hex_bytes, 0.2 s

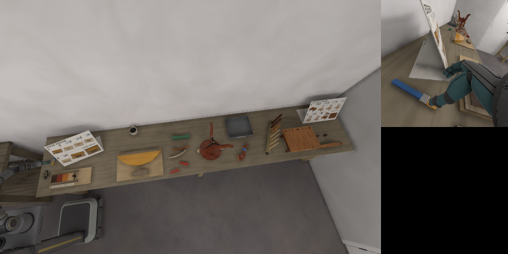R -1339 1644 342, 2 88 47, 100 -1 -2, 65, tips 12 1 104, 17 78 105, 3 78 105. Base. Camera 2521, 1 92 39, 100 -1 0

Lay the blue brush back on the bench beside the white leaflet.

8047FF7E17F38208172F0800800800800800800800800800800800800
